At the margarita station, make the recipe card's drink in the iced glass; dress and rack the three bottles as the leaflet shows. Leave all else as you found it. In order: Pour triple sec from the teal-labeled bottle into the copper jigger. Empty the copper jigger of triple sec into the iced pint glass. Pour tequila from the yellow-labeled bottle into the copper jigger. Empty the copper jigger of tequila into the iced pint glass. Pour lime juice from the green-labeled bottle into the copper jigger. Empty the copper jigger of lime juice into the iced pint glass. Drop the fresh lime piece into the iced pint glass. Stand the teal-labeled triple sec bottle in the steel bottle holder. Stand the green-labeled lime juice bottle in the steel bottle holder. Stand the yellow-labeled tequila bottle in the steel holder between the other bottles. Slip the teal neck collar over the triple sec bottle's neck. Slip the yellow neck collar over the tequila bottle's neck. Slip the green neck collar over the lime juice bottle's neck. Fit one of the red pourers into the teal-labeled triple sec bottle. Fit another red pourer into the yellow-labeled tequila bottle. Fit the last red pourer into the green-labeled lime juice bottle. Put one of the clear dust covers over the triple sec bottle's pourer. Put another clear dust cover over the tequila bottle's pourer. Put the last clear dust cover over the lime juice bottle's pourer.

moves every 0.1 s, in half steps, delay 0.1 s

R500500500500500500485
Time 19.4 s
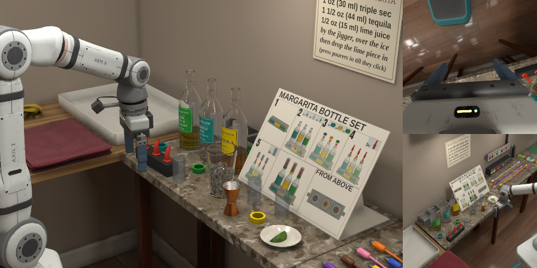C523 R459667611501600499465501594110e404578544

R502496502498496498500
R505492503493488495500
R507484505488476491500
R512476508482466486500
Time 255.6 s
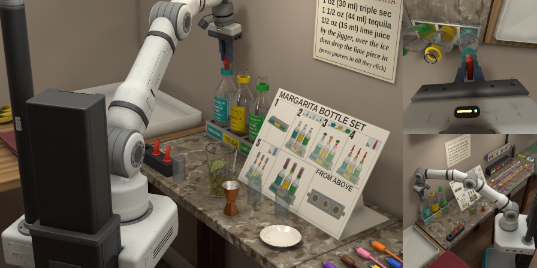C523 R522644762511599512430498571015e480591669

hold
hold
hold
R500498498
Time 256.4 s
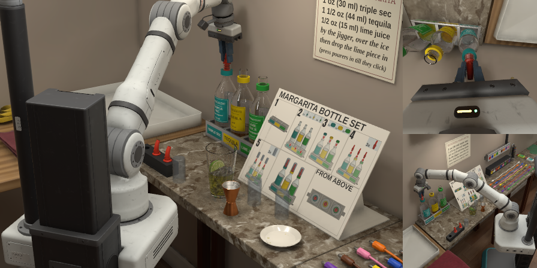C523 R522645762511599513430498571015e480591669

R500498500500500500517
hold
hold
hold
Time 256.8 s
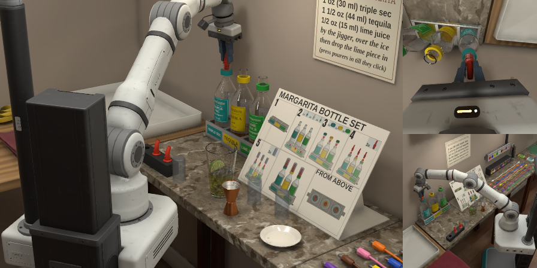C523 R522645762511599513430498571021e480591669

hold
hold
hold
hold
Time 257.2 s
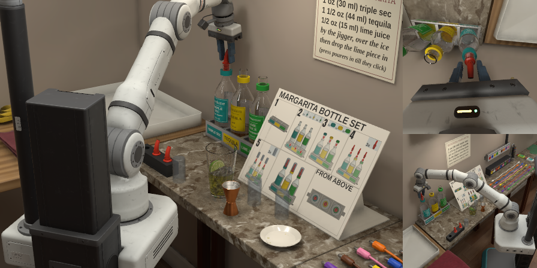C523 R522645762511599513430498571032e480591669

R500478498
R497454497
R488436491498502498500
R475442479496504499500
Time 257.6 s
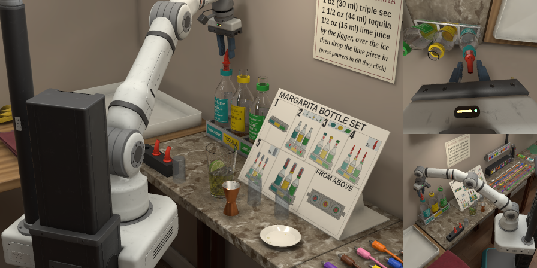C523 R522639761511599513430498572032e480591669

R455476463496506499500
R439518446493506497500
R428552434491506496500
R425572433493506495500
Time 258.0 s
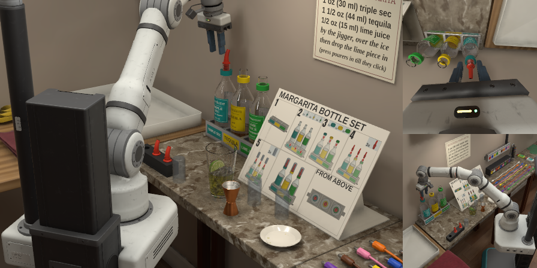C523 R512637753513599508433502574032e474582663

R425582431493508497500
R425584425495508497500
R425584423498508498500
R425582421500508500500
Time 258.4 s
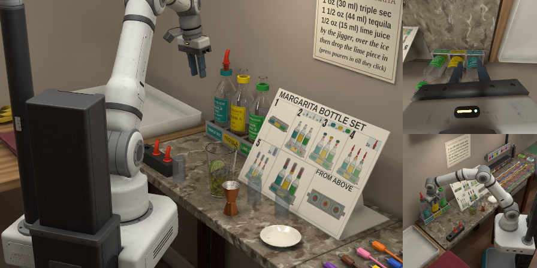C523 R497653739516599504437507577032e465571652

R425578421502508500500
R425578423504508499500
R427578422504506501500
R427580422505506503500
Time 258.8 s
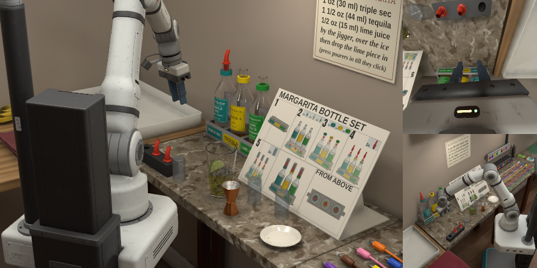C523 R482670723517598506441505581032e458565643

R431576423505504503500
R437568430505504503500
R453550447505502503500
R469534464
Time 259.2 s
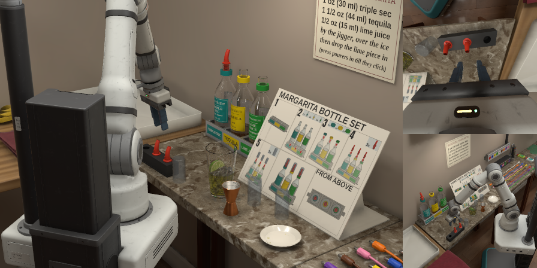C523 R468685708515598509444501583032e454562638

R484518483
hold
R500500500
hold
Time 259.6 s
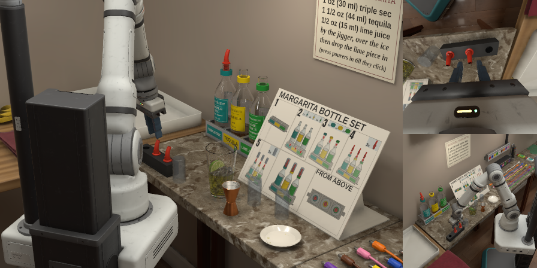C523 R465688705515598510443500582032e452562638

hold
hold
R500516500
R500532500
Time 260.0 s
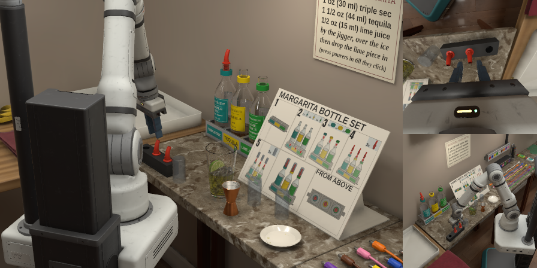C523 R465688705515598510443500582032e452562638

R500552500500502500500
R500558500
R500554498
R500540500
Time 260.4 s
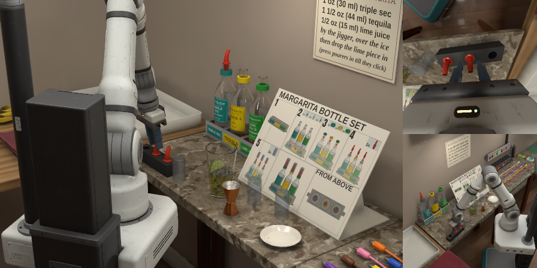C523 R465697705515598510444500583032e453565645

R500520500
hold
hold
R500500498500500500468
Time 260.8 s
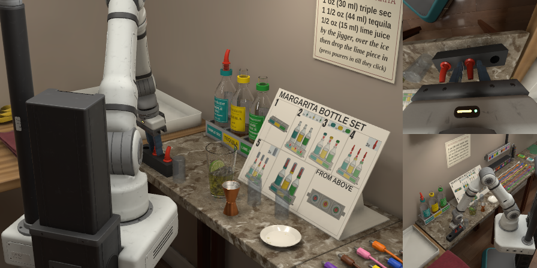C523 R465702705515598510444500583032e453567649

hold
hold
hold
hold
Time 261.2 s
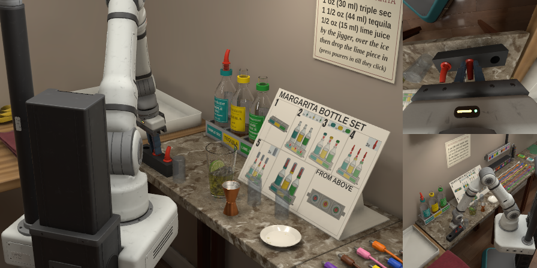C523 R465702705515598510444500583016e453567649

hold
hold
hold
R500480500
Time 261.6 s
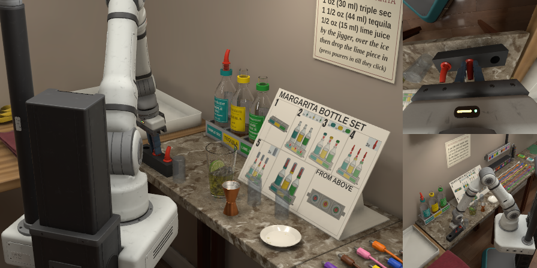C523 R465702705515598510444500583015e453567649

R502458502
R512432506
R526420515
R552416531498500500500
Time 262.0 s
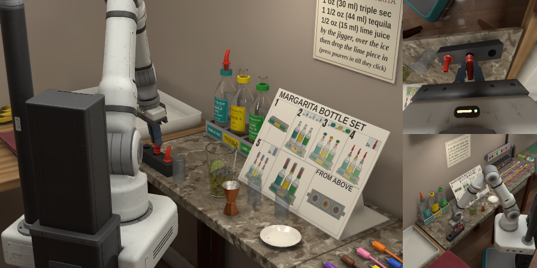C523 R467693706515598510444500583015e453564644

R576422544496502499500
R592426551
R594426553498502500500
R593422551
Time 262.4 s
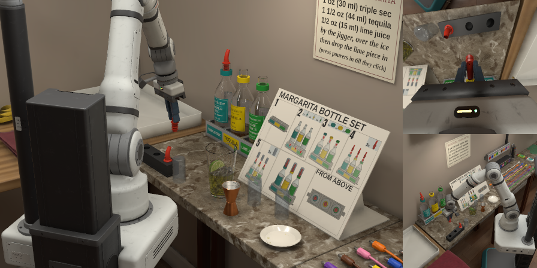C523 R482677714515599507445502583015e457562639

R593424551500502500500
R593426551
R593426549500500500500
R591422549502498502500
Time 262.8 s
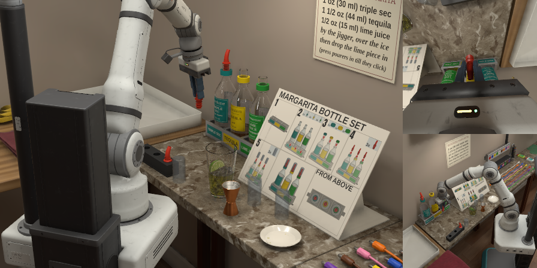C523 R501661725514599507446502584015e464564641

R589420550505498505500
R585416548508498506500
R582414547508500506500
R582418543504498499500
